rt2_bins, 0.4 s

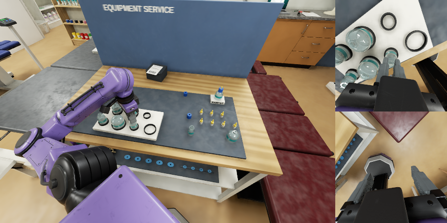R 400 -301 212, 0 0 -100, -8 -100 0, 94. L 296 427 96, 0 0 -100, -20 -98 0, 15. Base. Head 41 48. Camera 110 51 570, 51 44 -74, 65 -76 0

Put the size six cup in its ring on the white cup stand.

0 128 128 128 128 128 128 0 128 128 128 128 128 128 146 128 128 128 128 128
